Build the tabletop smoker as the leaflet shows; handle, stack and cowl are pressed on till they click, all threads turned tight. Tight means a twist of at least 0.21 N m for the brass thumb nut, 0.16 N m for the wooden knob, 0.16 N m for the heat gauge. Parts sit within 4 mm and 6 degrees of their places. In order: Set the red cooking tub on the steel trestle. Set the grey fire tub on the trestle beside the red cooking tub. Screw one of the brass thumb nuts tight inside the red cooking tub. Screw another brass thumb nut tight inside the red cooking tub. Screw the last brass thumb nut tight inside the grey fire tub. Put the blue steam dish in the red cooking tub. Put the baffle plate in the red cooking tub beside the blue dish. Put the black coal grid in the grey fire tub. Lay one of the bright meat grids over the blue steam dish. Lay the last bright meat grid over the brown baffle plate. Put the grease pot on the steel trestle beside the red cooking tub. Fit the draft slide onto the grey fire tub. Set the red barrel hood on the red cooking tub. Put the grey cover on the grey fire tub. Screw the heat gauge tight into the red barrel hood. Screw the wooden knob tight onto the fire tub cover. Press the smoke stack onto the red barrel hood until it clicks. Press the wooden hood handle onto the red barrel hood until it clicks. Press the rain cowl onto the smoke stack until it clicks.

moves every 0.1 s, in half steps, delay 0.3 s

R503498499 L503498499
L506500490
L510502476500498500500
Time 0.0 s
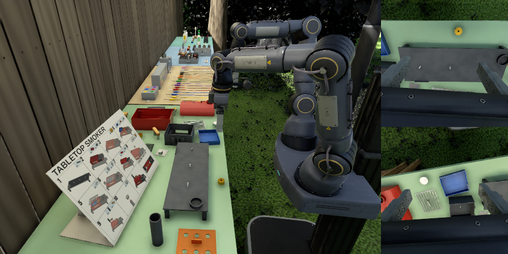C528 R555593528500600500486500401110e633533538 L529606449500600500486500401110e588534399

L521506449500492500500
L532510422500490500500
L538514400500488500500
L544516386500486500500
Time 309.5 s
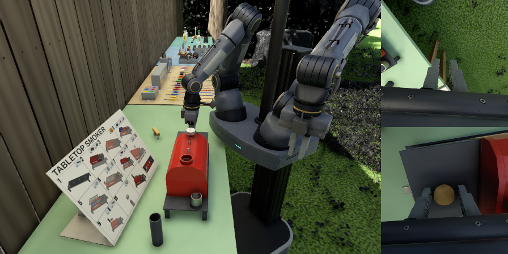C528 R503633475500600500498500400043e554520496 L574597385500600500577500436016e623512441

R501500503500382500500
R501498503500380500500
R499498502500380500500
R499500502500382500500e459494527
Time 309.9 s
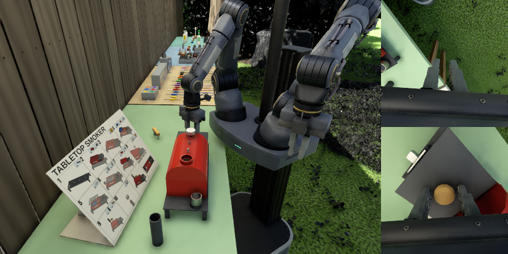C528 R503633475500600500584500445043e541514506 L574597385500600500577500436016e623512441

R501500503500382500500
R502498504500380500500
R501498503500384500500
R501500503500380500500e464502521
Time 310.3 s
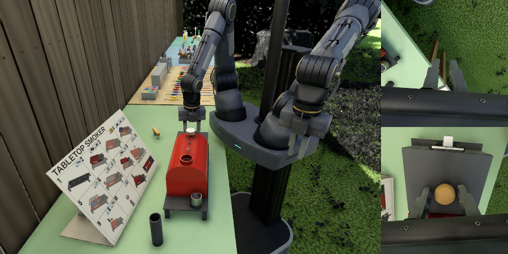C528 R503633475500600500598500521043e533513511 L574597385500600500577500436016e623512441

R501500503500380500500
R502498501500380500500
R501498503500380500500
R501500503500382500500e470506519
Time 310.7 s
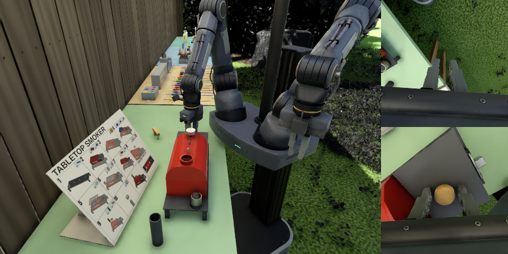C528 R503633475500600500535500594043e523513518 L574597385500600500577500436016e623512441

R501500503500380500500
R502498501500382500500
R502498501500386500500
R501500503500428500500
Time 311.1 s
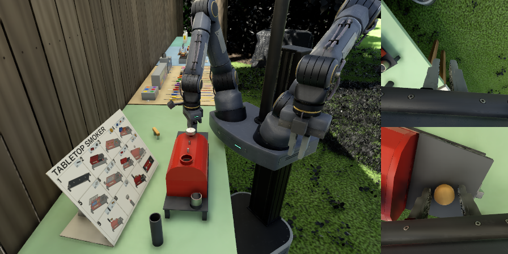C528 R503633475500600500458500591043e517514522 L574597385500600500577500436016e623512441

R501500503498472499500
hold
hold
R502500501500502500483
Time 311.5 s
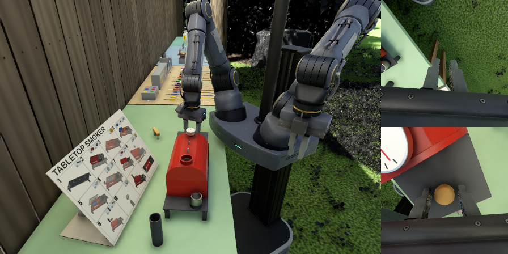C528 R503633475500600500411499545043e511515525 L574597385500600500577500436016e623512441

hold
R501498503
R501498503
hold
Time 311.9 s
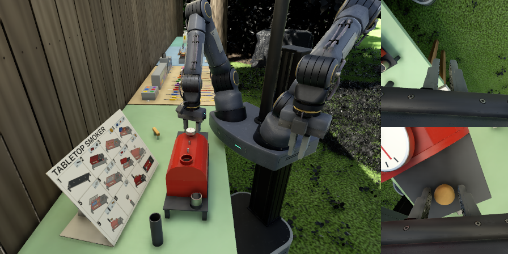C528 R503633475500600500411500545043e511515525 L574597385500600500577500436016e623512441

hold
R501500503500504500500
R501500503500544500495e517494487
R501500503500592500500
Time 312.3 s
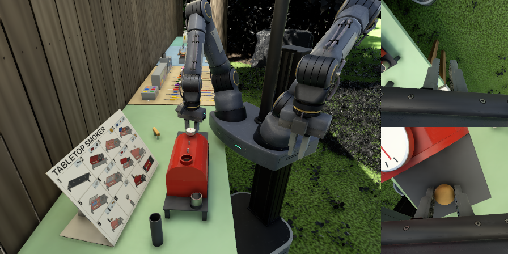C528 R503633475500600500411500545030e511515526 L574597385500600500577500436016e623512441

R502500501500614500500
R502500501500620500500
R502500501500620500500
R502500501500618500500e537494477
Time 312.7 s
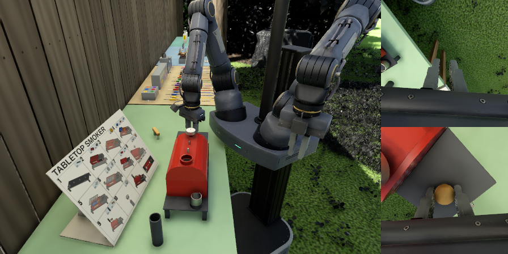C528 R503633475500600500439500579030e514514524 L574597385500600500577500436016e622512441

R502500501500620500500
R502500501500618500500
R501500503500618500500e540498475
R501500503500618500500
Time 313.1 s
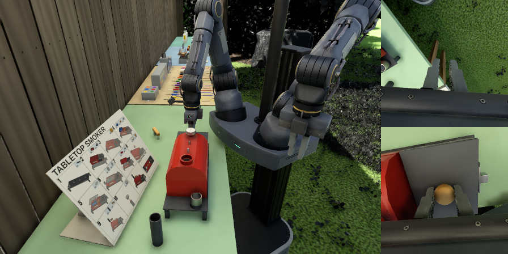C528 R503633475500600500525500597030e521513519 L574597385500600500577500436016e622512441

R501500503500618500500
R501500503500620500500e544502468
R501500503500618500500
R501500503500618500500
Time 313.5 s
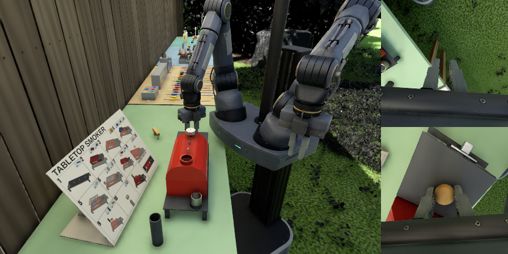C528 R503633475500600500591500541030e529512514 L574597385500600500577500436016e623512441

R501500503500618500500
R502500501500620500500e553514462
R501500503500622500500
R501500503500618500500
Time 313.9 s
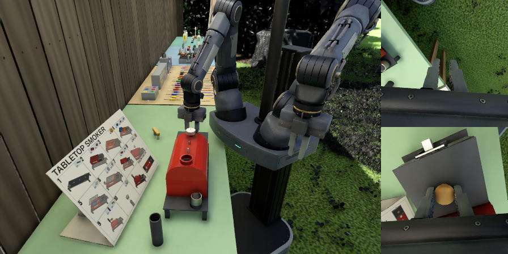C528 R503633475500600500584500446030e541514506 L574597385500600500577500436016e622512441

R501500503500620500500e552526459
R501500503500618500500
R501500503500620500500
R501500503500620500500e550538458
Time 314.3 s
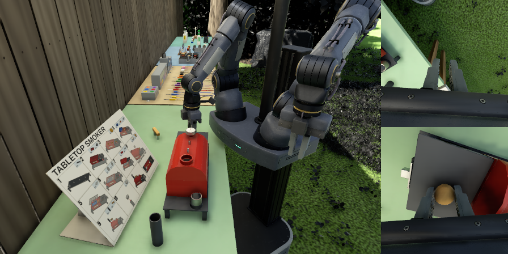C528 R503633475500600500509500400030e552518498 L574597385500600500577500436016e622512441

R501500503500620500500
R501500503500618500500
R501500503500618500500e542548460
R501500503500618500500
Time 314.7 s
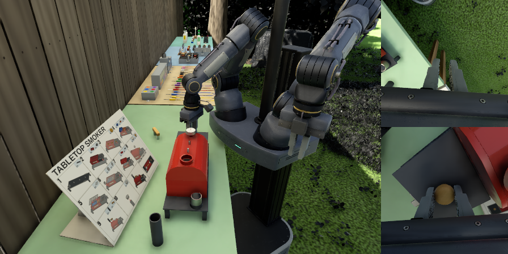C528 R503633475500600500435500424030e560524491 L574597385500600500577500436016e622512441

R501500503500620500500
R501500503500618500500e531550467
R500500504500620500500
R500500504500614500500
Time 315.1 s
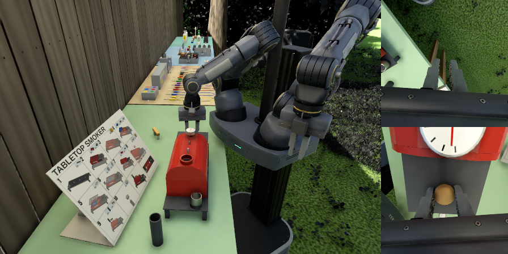C528 R503634474500600500401500513030e570536481 L574597385500600500577500436016e623512441

R501500503500574500500
R501500503500528500500
hold
hold
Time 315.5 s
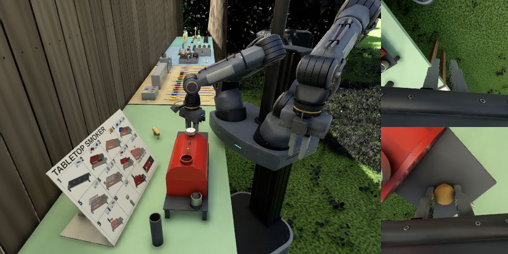C528 R503634475500600500435500576030e575544476 L574597385500600500577500436016e623512441

R501500503500500500513
hold
hold
hold
R501500503500494500500
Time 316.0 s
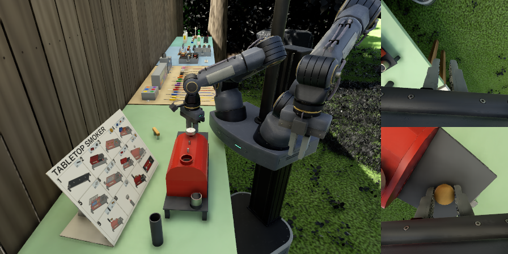C528 R503634475500600500440500580030e575545475 L574597385500600500577500436016e623512441

R501500503500454500500e496488507
R501500503500408500500
R499498502500386500500
R498498503500384500500e474454529
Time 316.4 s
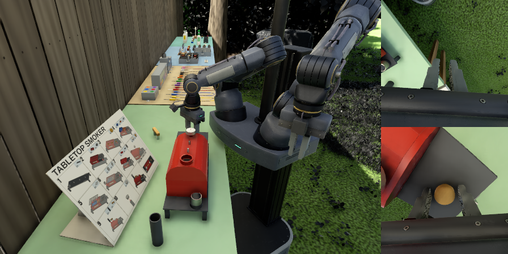C528 R503634475500600500435500576043e575545475 L574597385500600500577500436016e623512441

R501498503500378500500
R501500503500378500500
R501500503500380500500e464454534
R501498503500380500500
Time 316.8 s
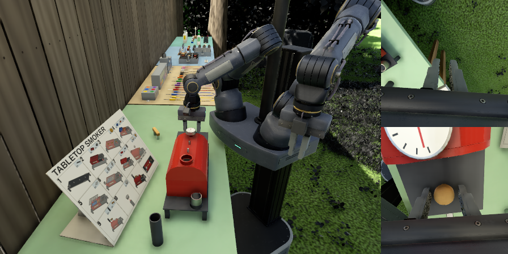C528 R503634475500600500400500491043e569534482 L574597385500600500577500436016e623512441

R501498503500382500500
R501500503500382500500e454464538
R501500503500382500500
R499498502500380500500
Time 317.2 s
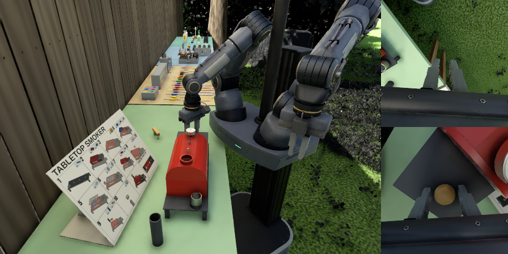C528 R503634475500600500446500416043e560524491 L574597385500600500577500436016e622512441

R499498502500382500500e453474537
R501498503500382500500
R501500503500384500500
R501500503500382500500
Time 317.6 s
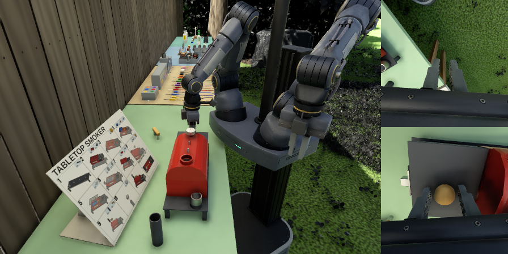C528 R503634475500600500521500402043e552518498 L574597385500600500577500436016e622512441

R501498503500378500500e456488532
R501498503500380500500
R501500503500380500500
R501500503500382500500
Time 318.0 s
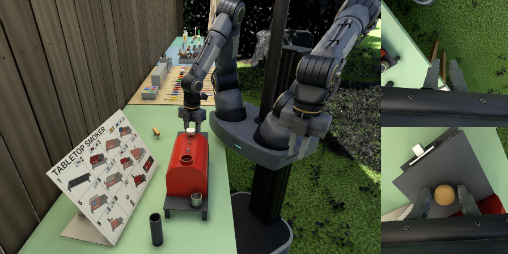C528 R503634475500600500589500455043e541514506 L574597385500600500577500436016e623512441

R501498503500382500500e461498526
R501498503500380500500
R501500503500380500500
R499500502500380500500
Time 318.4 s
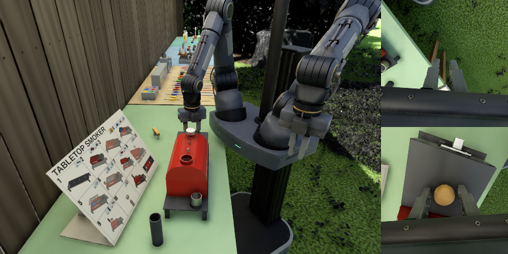C528 R503634475500600500591500542043e531512512 L574597385500600500577500436016e623512441

R501498503500382500500e469504521
R502498501500382500500
R502500501500382500500
R501500503500380500500
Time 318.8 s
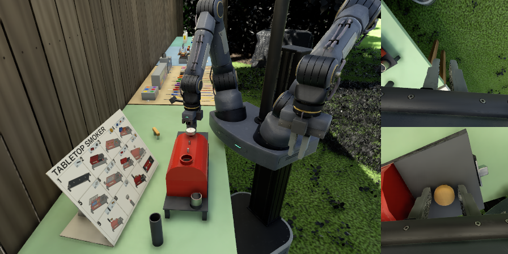C528 R503634475500600500523500597043e522513518 L574597385500600500577500436016e622512441

R501498503500382500500e471506518
R501498503500388500500
R501500503498428499500
R501500503498472499500
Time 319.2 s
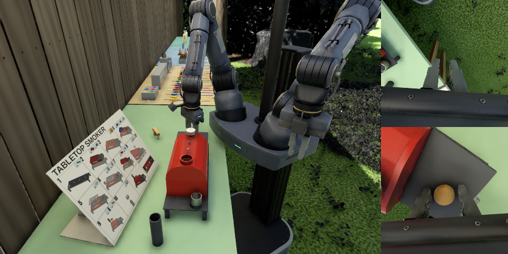C528 R503634475500600501438499579043e515514522 L574597385500600500577500436016e623512441

hold
R502498501500500500500
hold
R502500501500500500483
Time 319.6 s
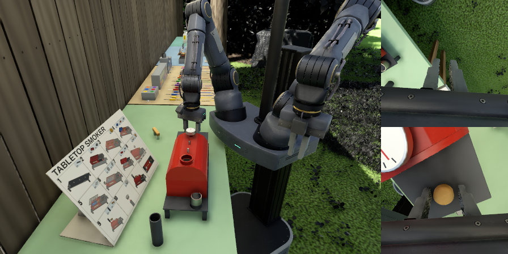C528 R503634475500600500411500545043e511515525 L574597385500600500577500436016e623512441

R501500503
hold
hold
hold
hold
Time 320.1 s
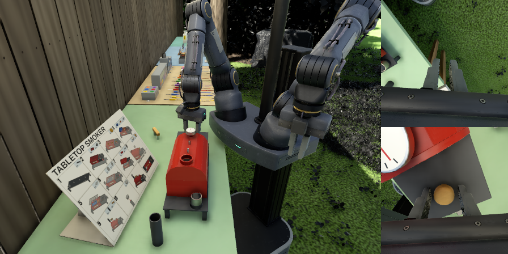C528 R503634475500600500411500545038e511515525 L574597385500600500577500436016e622512441

R502498501500506500495
R502498501500546500500
R501500503500592500500e528492484
R501500503500614500500
R501500503500618500500
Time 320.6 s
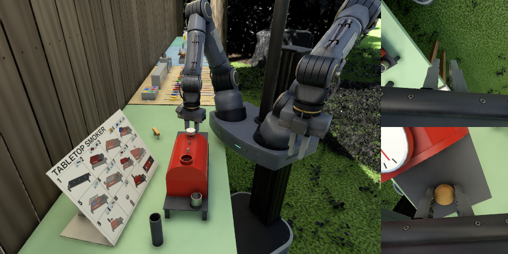C528 R503634475500600500411500546030e511515525 L574597385500600500577500436016e622512441

R501500503500618500500
R501500503500620500500e539492477
R501500503500620500500
R502500501500618500500
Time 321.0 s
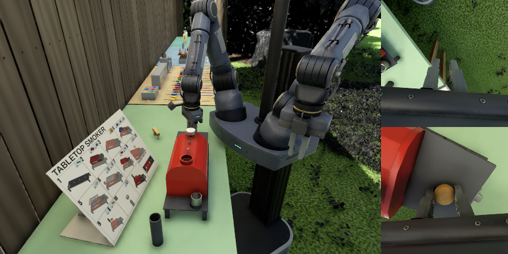C528 R503634475500600500469500595030e517514521 L574597385500600500577500436016e623512441

R502500501500618500500
R502500501500620500500
R502500501500620500500e545500471
R501500503500618500500
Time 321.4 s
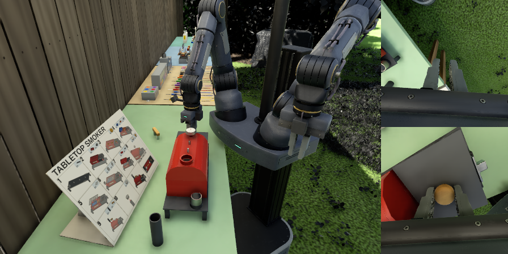C528 R503634475500600500555500583030e525513516 L574597385500600500577500436016e623512441

R501500503500620500500
R501500503500620500500e548508466
R501500503500620500500
R502500501500620500500
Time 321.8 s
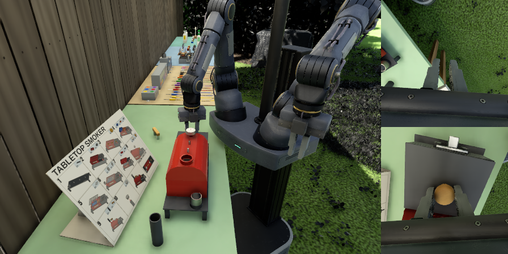C528 R503634475500600500600500509030e534513511 L574597385500600500577500436016e622512441

R502500501500616500500
R501500503500620500500e554522460
R501500503500618500500
R501500503500618500500
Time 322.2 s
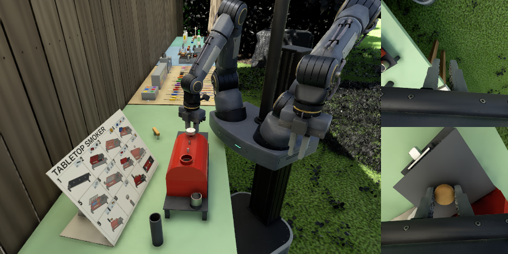C528 R503634475500600500560500420030e546516502 L574597385500600500577500436016e622512441

R501500503500622500500e553534457
R501500503500620500500
R501500503500618500500
R501500503500620500500e548546458
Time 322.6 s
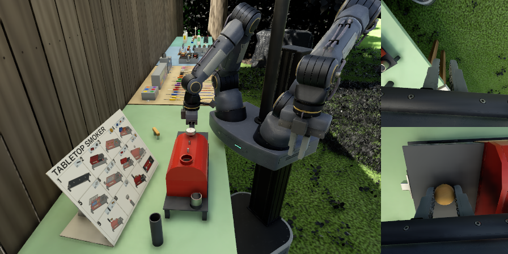C528 R503634475500600500486500401030e555520495 L574597385500600500577500436016e623512441

R501500503500620500500
R501500503500620500500
R500500504500618500500e534548466
R500500504500620500500
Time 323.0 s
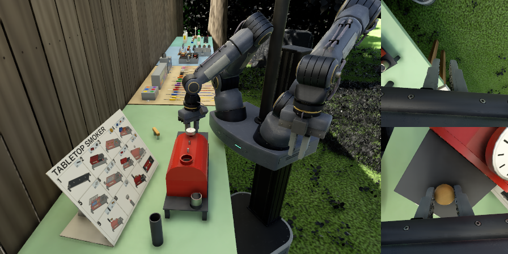C528 R503634475500600500409500460030e567532484 L574597385500600500577500436016e623512441

R501500503500618500500
R501500503500612500500e525548473
R501500503500576500500
R501500503500528500500
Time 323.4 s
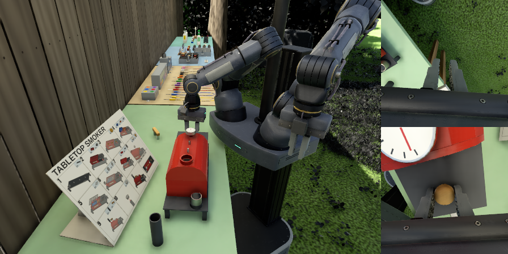C528 R503634475500600500407500536030e572539479 L574597385500600500577500436016e623512441

hold
hold
R501500503500500500513
hold
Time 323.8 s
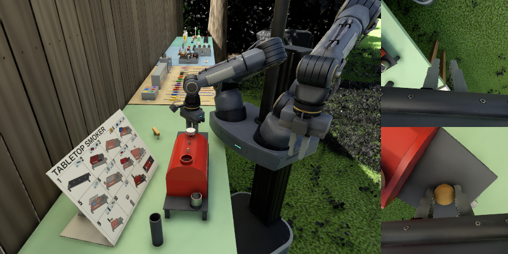C528 R503634475500600500440500580030e575546475 L574597385500600500577500436016e623512441

hold
hold
R501500503500494500500
R501498503500454500500
R498498503500408500500
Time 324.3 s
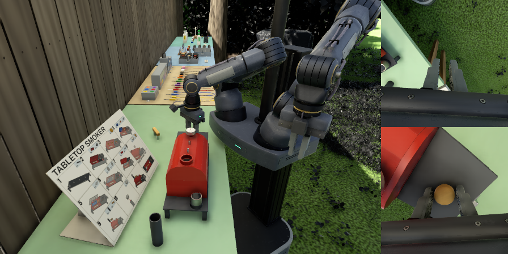C528 R503634475500600500440500580043e575546475 L574597385500600500577500436016e623512441

R498500503500386500500e479456525
R501500503500382500500
R501498503500380500500
R501498503500380500500e469454533
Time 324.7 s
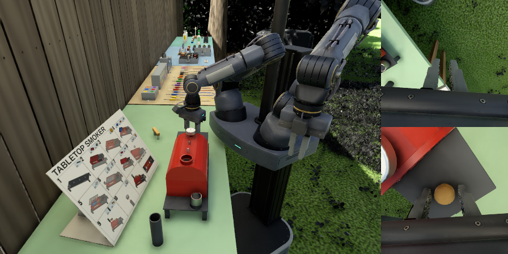C528 R503634475500600500416500555043e573541477 L574597385500600500577500436016e623512441

R501500503500382500500
R501500503500382500500
R499498502500380500500e457458537
R499498502500382500500
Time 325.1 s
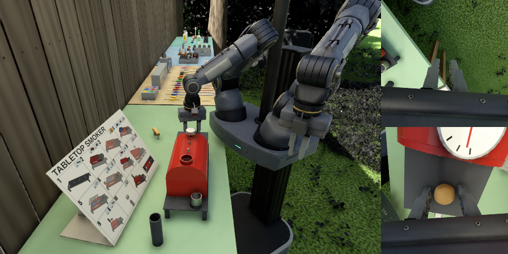C528 R503634475500600500405500468043e567531484 L574597385500600500577500436016e623512441

R501498503500380500500
R501500503500380500500e452468539
R501500503500380500500
R501498503500380500500
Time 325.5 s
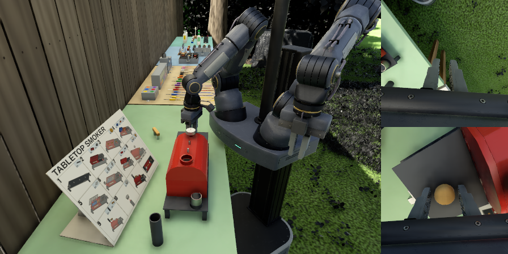C528 R503634475500600500475500403043e555520495 L574597385500600500577500436016e622512441

R501498503500382500500e453480537
R501500503500380500500
R501500503500382500500
R499498502500382500500e457492530
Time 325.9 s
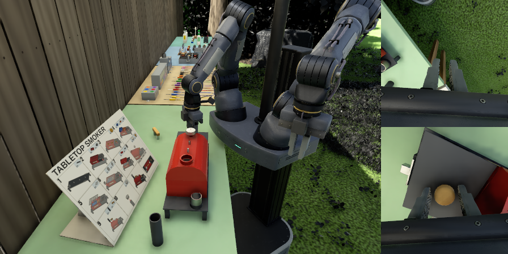C528 R503634475500600500551500414043e547516501 L574597385500600500577500436016e622512441

R501498503500380500500
R501498503500380500500
R501500503500382500500
R499500502500382500500e463500523
